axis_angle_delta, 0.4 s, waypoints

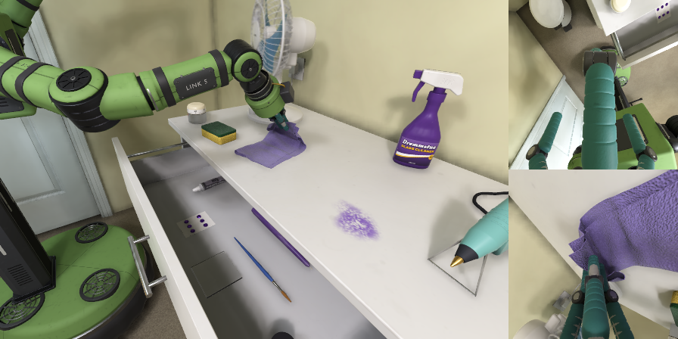R 663 -493 275, 66 13 -74, -73 -15 -67, 4. L 452 -31 561, 0 0 -100, 0 -100 0, 102. Camera 240 -963 515, 49 70 -52, 83 -56 3

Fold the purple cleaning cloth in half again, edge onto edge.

right position: -5.5 -1.4 0.2; rotation: 0.15 -0.54 0.83 4.4; gripper: 0.0
left position: 0.0 0.0 0.0
